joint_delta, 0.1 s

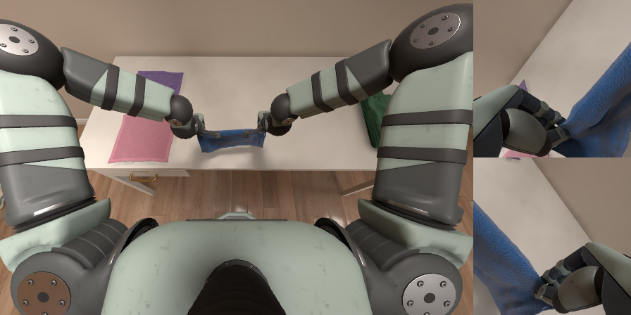R joints 121 13 40 119 42 28 3, 481 -93 989, 0 1 -100, 100 6 0, 0, tips 14 30 105, 18 42 105, 3 41 106, -11 38 102. L joints 119 20 44 123 52 30 7, 470 134 989, -1 1 -100, -100 -5 1, 0, tips 14 -31 104, 19 -43 106, 3 -40 106, -11 -38 102. Torso joints 837. Base. Head 0 66. Camera 114 0 1547, 41 0 -91, 0 -100 0

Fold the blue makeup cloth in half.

R483495495502497521505500t503534482i497478488m501489493r500500500 L483495492503495522507500t503469484i496522488m501511493r500500500 B500500500
